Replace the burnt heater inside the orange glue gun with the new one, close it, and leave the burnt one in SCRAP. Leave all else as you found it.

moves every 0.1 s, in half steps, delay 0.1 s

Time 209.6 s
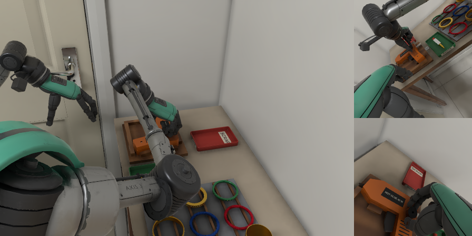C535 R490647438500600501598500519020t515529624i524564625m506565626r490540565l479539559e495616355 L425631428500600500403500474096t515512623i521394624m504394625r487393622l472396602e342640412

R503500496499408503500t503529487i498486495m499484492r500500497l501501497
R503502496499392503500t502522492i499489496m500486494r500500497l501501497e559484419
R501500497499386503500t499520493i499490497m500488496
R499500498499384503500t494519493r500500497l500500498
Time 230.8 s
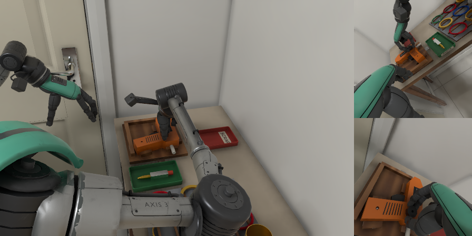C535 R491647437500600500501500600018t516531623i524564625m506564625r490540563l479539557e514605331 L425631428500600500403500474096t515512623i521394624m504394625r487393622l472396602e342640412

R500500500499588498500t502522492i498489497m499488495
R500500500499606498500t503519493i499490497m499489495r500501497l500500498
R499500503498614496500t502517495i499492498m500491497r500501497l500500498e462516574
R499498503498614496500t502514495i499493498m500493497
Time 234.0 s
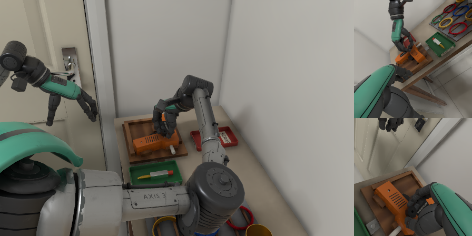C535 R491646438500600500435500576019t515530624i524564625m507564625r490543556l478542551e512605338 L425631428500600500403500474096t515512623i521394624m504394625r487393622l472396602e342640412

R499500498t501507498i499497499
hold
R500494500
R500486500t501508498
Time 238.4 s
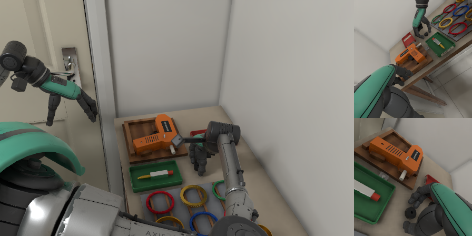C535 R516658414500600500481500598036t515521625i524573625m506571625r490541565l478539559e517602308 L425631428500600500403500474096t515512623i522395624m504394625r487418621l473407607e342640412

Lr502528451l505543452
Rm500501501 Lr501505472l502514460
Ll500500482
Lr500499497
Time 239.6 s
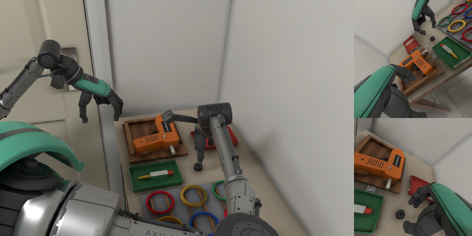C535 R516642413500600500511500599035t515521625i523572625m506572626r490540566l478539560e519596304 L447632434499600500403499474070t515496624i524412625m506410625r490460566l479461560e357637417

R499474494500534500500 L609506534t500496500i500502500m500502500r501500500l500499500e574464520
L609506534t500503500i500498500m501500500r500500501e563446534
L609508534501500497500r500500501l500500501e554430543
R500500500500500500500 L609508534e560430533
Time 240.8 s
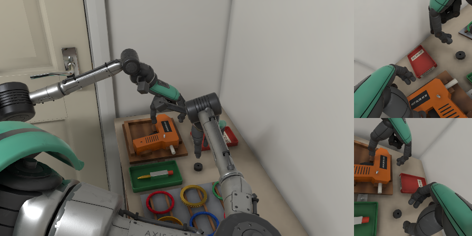C535 R516638412500600500530500595035t515521625i523572625m506572626r490540566l478539560e519595303 L492642448500600500403500476067t515494624i524413625m507412625r490460566l478460560e390616423

hold
hold
Rt501497500i500505501m500496497
Rt500487501i497516502m499482486
Rt500475500i495527500m499473469
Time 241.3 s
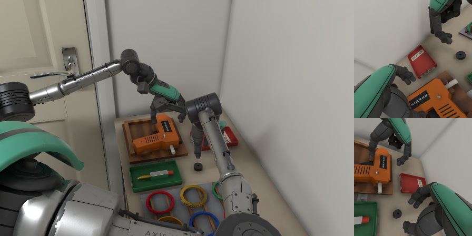C535 R516638412500600500530500595037t515520625i523574626m506570624r490540566l478539560e519595303 L492643448500600500403500476067t515494624i524413625m507412625r490460566l478460560e390617423

Rt500471499i494528498m500477460
Rt500478497i494518496m501489468
Ri496508498m501498480
Rm500500491
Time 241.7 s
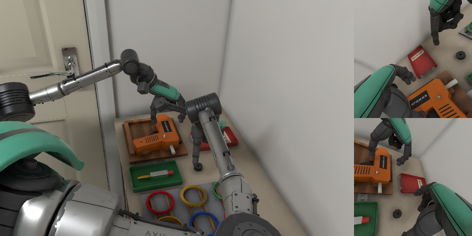C535 R516638412500600500530500595070t515489623i516605624m506543580r490540566l478539560e519595303 L492643448500600500403500476067t515494624i524413625m507412625r490460566l478460560e390617423

Rt500499500m500500495
hold
Rt500510502i500496502 L499504498
Rt500516502i500490502 L497516499
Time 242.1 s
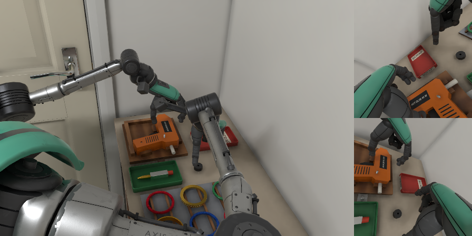C535 R516638412500600500530500595071t515488623i515605624m506543575r490540566l478539560e519595303 L492643448500600500403500476067t515494624i524413625m507412625r490460566l478460560e390617423

Rt500515501i500488501 L496530497
Rt500510500i500490500 L496536497
Rt500509500 L496536497
Rt500512500i500493499 L497528499500498500500
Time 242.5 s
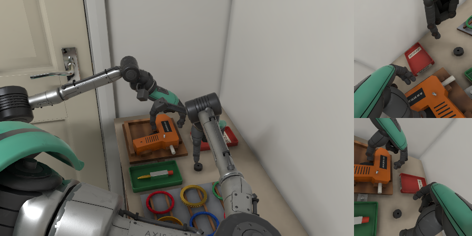C535 R516638412500600500530500595047t515505625i515591626m506543575r490540566l478539560e519595303 L492648448500600500403500476067t515494624i524413625m507412625r490460566l478460560e389619422

Rt500512500i500489500 L500520500
Rt500510500i500488500 L500510500
Rt500508500i500488500
Rt500508500i500488500
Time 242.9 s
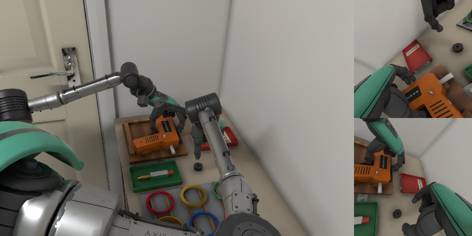C535 R516638412500600500530500595028t515518625i515579626m506543575r490540566l478539560e519595303 L492652448500600500403500475067t515494624i524413625m507412625r490460566l478460560e388621422

Rt500509500i500488500
Rt500511500i500488500
Rt501505499i501494499 Lt500495500i500505500m500505500
Rt502524492i503477492m500500498r500501498l501500498 Lt500489500i500510500m500511500
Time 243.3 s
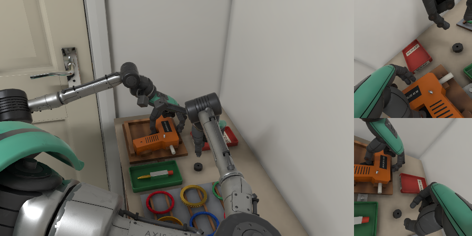C535 R516638412500600500530500595010t515529625i515565626m506543574r490540566l478539560e519595303 L491652448500600500403500475067t515494624i524413625m507412625r490460566l478460560e388621422

Rt500503500i500497500m500501500r499500500l501500500 Lt500488500i500512500m500512500
Rt501513496i502488496m500500499r500500499l500500499 Lt500494500i500506500m500507500
Rt499491503i498509503m500500501r500500501l500500501 Lt501486498i499506499m500506499r500500499l501500499
Rt500501500i500499500 Lt503463490i498517497m499516495r500500497l500500498
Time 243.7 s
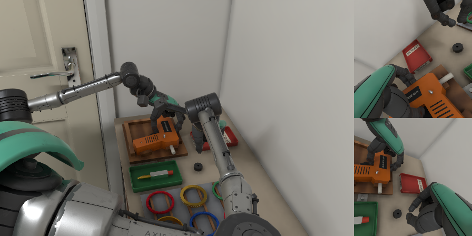C535 R516638412500600500530500595000t516540622i517554623m506544574r490540565l479539559e519595303 L491652448500600500403500475049t515486624i524422625m507422625r490460566l479461559e388620422

Rt501515494i502486494m500500498r500500498l500500499 Lt506444475i498528492m499526490l501500497
Rt500496501i500503501m500500501r500500501l500500501 Lt506444473i498530491m499528489r500500497
Ri499508503m500500501r500500501 Lt507444472i497533490m499531488r500500497l501499498
Rm500500501l500500501 Lt506448476i497531491m498529489r500500497l500500498
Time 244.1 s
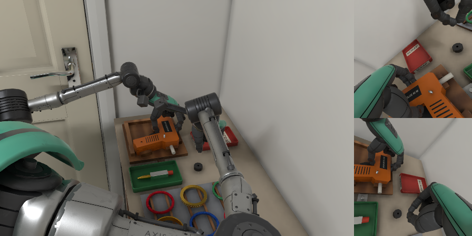C535 R516638412500600500530500595000t515537623i516557624m506544574r490540566l479539560e519595303 L491652448500600500403500475045t515482624i524422625m507422625r490460562l479460556e388621422

Ri499504501 Lt505453481i497527493m498525491r500500497l500500498
Lt504460486i498523495m499521493r500500497l500500498
Lt503468490i498518496m500517495l500499498
L500498500t501476495i499514498m500513497r500499497l500499498
L500492500t500484497i499510499m500509498l500499498
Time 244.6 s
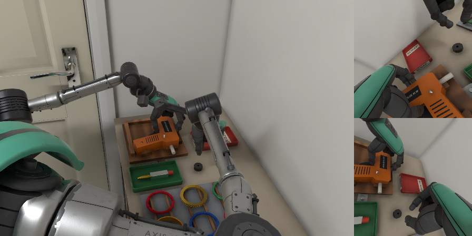C535 R516638412500600500530500595004t515533624i516560625m506544574r490540566l478539560e519595303 L491652448500600500403500475046t515483624i524422625m506422625r490460559l479460554e388620422

L500482500t500489499i500507499m500507499r500499497l500499498
L500472500t501485498i499508499m500507499r500499499l500499498
L500468500t502476495i499512498m500511497r499498500
L499466498t503463490i498518497m499517495l501500500
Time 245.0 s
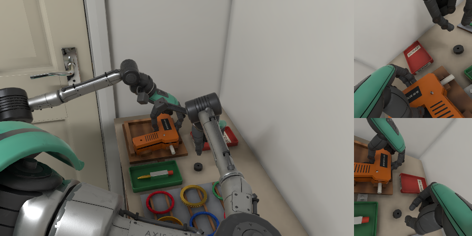C535 R516638412500600500530500595004t515533624i516560625m506544574r490540566l478539560e519595303 L491649448500600500403500475048t515485625i524423625m506423625r490459556l478458551e388620422

L499466498t505453482i498524494m499523492
L500476500t505452482i498525494r500499499
Lt505453482
Lt504457485i498523494m499522493
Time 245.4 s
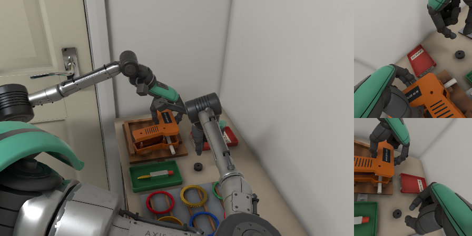C535 R516638412500600500530500595004t515533624i516560625m506544574r490540566l478539560e519595303 L492643448500600500403500475046t515484624i524423626m506423625r490457557l479458551e389618423

Lt503462488i498520495m499519494
Lt502469492i498516497m499515496l499500500
L493498494t501477495i499512498m500511497
L481498487500498500500t501482497i499509499m500509498
L460498477500494500500t501484498m500508499l501500500
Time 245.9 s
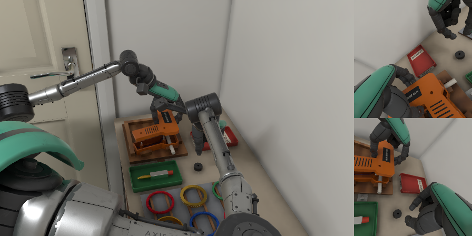C535 R516638412500600500530500595004t515533624i516560625m506544574r490540566l478539560e519595303 L491643447500600500403500475046t515484625i523423626m506423625r490457556l478458551e389618423

L437496466500490500500t501482497m499509498
L419494455498488501500t502474495i499513498m499512497e425532514
L409492448498486501500t503464490i499518496m499517495e417530513
R496498506500504500500 L404494444498484501500t504459487i498520495m500519494
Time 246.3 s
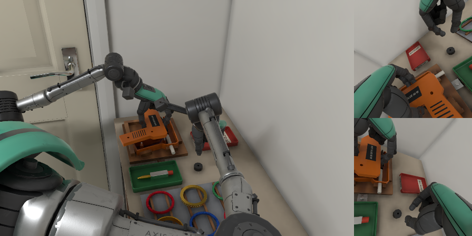C535 R516638412500600500530500595004t515533624i516560625m506544574r490540566l478539560e519595303 L480642441501600500405501469047t515485625i523423626m506423625r490457556l478458551e378624424

R489498519499512498500 L404494442499484503500
R476498538499524498500 L402492443499484503500t504461488
R465498561499538498500 L403492444499486503500t503462488m499518494e422510499
R456496579499550498500 L406494447498486501500t503466490i499517496m499516495e424506499
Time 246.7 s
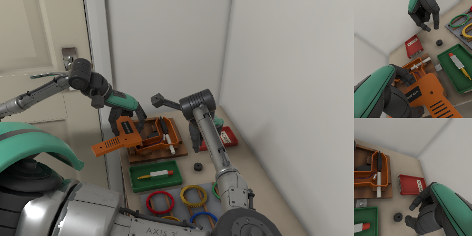C535 R513638417500600500541500591004t515533624i516560625m506544574r490540566l478539560e518599313 L459641428501600501409501457046t515484625i523424625m507423625r490457556l478458551e358631424

R449494588499556498500 L410494450498486501500t502470492i499515497m499514496e431506495
R446496592499558498500 L424496456498488501500t502473494i499514498m500513497
R449496593501560497500 L446496470499492503500t502474495i499513498m500512497
R449496593501560497500e433500638 L469496482499494503500t502475495
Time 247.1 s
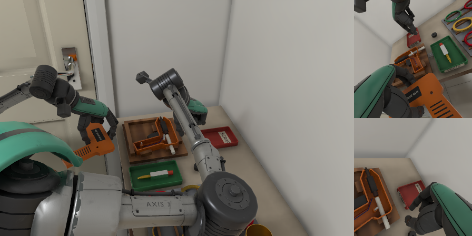C535 R504637432499600500569501573004t515533624i516560625m506544574r490540566l478539560e514603333 L443640420501600500413501450046t515484624i524423625m506423625r490457556l478458551e348632423

R449498593499558498500e419490636 Lt502476495i499512498m499511497
R451508588499554498500e409488621 L496498497t502476495
R457530573501548497500e410496598 Lt502471493i499514497m499514496
R469544552501534497500 Lt503466491i498518497m500517495
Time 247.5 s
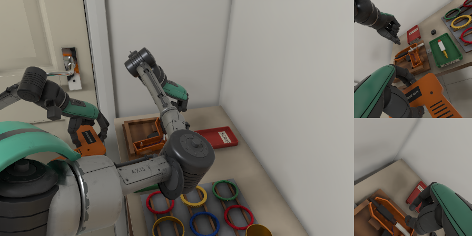C535 R494637450499600500592501540004t515533624i516560625m506544574r490540566l478539560e499602360 L439640417500600500415500448047t515485624i524423626m506423626r490457556l478458551e345632422

R483544526501518497500 Lt503464490i498519496m500518494
R494532507
R502516499 Li499518496m499517495
Lt503466490i499517496m499516495
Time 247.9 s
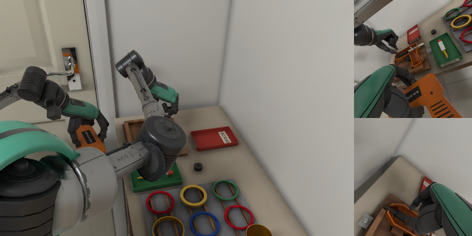C535 R490645458500600500597500524004t515533624i516560625m506544574r490540566l478539560e488603369 L439640417500600500415500448046t515485625i523424626m507424625r490457556l478458551e345632422

R500500500500500500500 Lt503467491i499516496m499515495
Lt503469492i498515497m499514496
Lt503471493
R499510498 Li498514497
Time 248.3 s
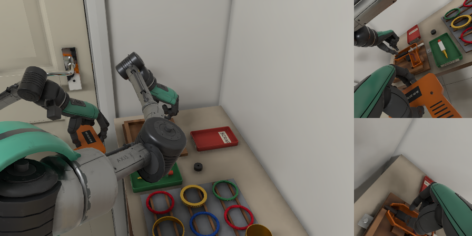C535 R490646458500600500597500524004t515533624i516560625m506544574r490540566l478539560e488604369 L439640417500600500415500448046t515484624i524424625m506423625r490457556l478458551e345632422

R497520499 Lt502471493
R497526499
R497522499 Lt502470493i499515497
R497518499 Lt502469492i499516497
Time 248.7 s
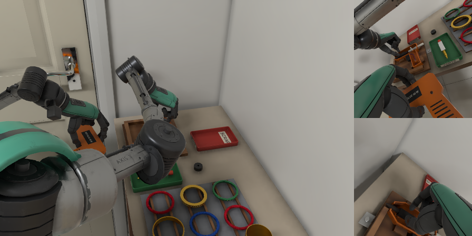C535 R490650458500600500597500524004t515533624i516560625m506544574r490540566l478539560e488606368 L439640417500600500415500448046t515485624i523423625m506423625r490457556l478458551e345632422

R499516498
R500516500
R500514500
R500512500t500501500
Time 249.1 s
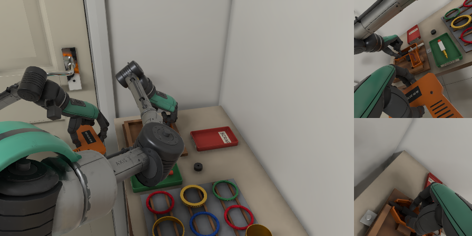C535 R490653457500600500597500524004t515532624i516560625m506544574r490540566l478539560e487607368 L439639417500600500415500448046t515484624i524423625m506423625r490457556l478458551e345632422

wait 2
Rt500502500i500499500
Rt501509498i501492498m500500498r500500498l501500498
Rt501516495i502486495m500500497r500500497
Rt502519493i503483493m500500497l501500497
Rm500500497r500500497
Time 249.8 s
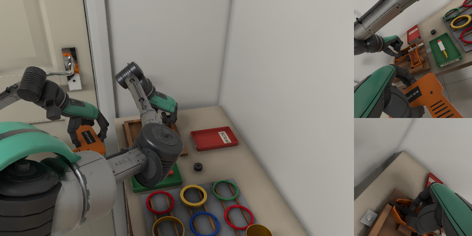C535 R489653458500600500597499524003t515533624i516559625m506544573r490540565l479539558e487607368 L439640417500600500415500448046t515484624i524423625m506423625r490457556l478458551e345632422

Ri503484494m500500497r500500497l501500497
Rm500500497r500500497
Lt501470493
Rm500500497r500500497l500500498
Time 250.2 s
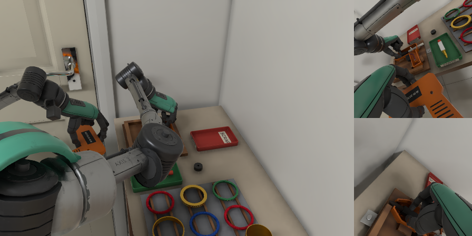C535 R489653457500600500597499524002t515534624i516559625m506544569r491540561l480539555e487607368 L439639417500600500415500448046t515485624i524423625m506423625r490457556l478458551e345632422

hold
R500504500
R500500500m500500497r499501498l500501498
R502494499
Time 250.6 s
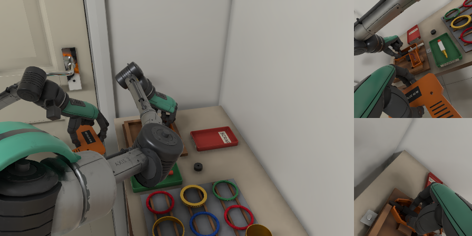C535 R489653457500600500597499524002t515534624i516559625m506544566r491540559l479539553e487607368 L439640417500600500415500448046t514485624i524424625m506423625r490457556l478458551e345632422

R502488499
R500482500m500501498r500501499l500501499
R498476501
R500472500
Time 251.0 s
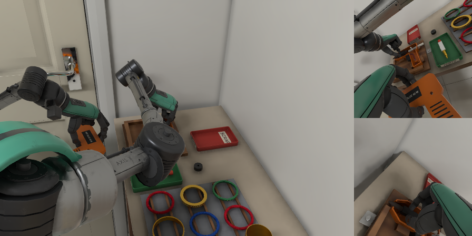C535 R489650457500600500597500524003t515534624i516559625m507545563r490541557l478541551e487606368 L439640417500600500415500448046t514485624i524424625m506423625r490457556l478458551e345632422

R500474500r500502499l500501499
R500480500
hold
hold
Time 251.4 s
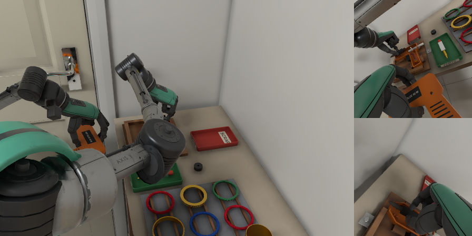C535 R490647457500600500597500524003t515534624i516559625m507545563r490543556l478542550e488604368 L439640417500600500414500448046t514485624i524424625m506423625r490457556l478458551e345632422

hold
R502484499
R504470498500496500500
R520468495500482500500e530484484
R538478491500468500500e548488466
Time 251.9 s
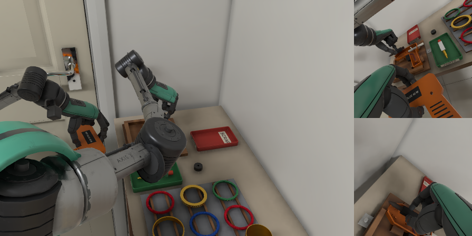C535 R490644457500600500597500525003t515534624i516559625m507545563r490543556l478542550e488603368 L439640417500600500415500448046t514485624i524424625m506423625r490457556l478458551e345632422

R552490488501460502500
R556498487501454502500
R556504487501452502500t503517494
R556504487500452500500
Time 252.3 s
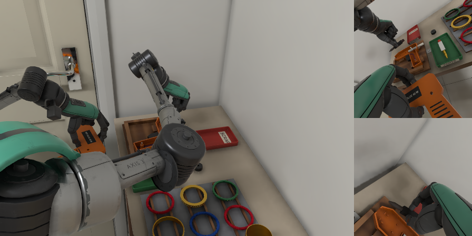C535 R499641456500600500587500549003t515534624i516560625m507545563r490543556l478542550e498602360 L439640417500600500415500448046t514485624i524424625m506423625r490457556l478458551e345632422

R554504488500452500500
R556502487501452502500
R556502487501452502500
R556502487501452502500
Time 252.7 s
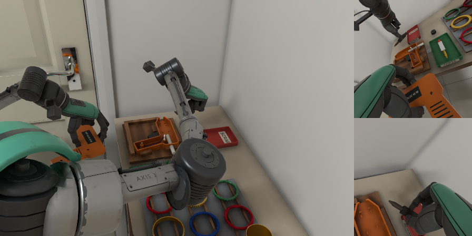C535 R511642453500600500563500578003t516534624i516559625m507545563r490543556l478542550e508602347 L439640417500600500415500448046t514485624i524424625m506423625r490457556l478458551e345632422

R554502488501452502500e522490467 Lt503470493i499515498
R555502489501452502500
R557504489501452502500
R554512488501454502500
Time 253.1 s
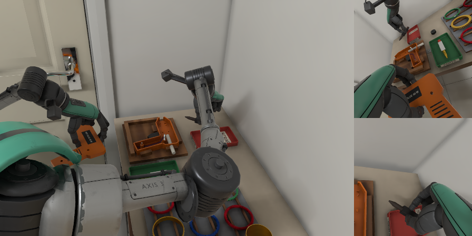C535 R521642451500600500537500593003t516534624i516559625m507545563r490543556l478542550e511601343 L439640417500600500415500448046t515485624i524424626m506423625r490457556l478458551e345632422

R548530488500458500500 Lt503472493i498514497m500513496
R535548490502466499500 Lt503473494
R520550495502480499500 Li499513497
R508544498 Lt502471493i499514497
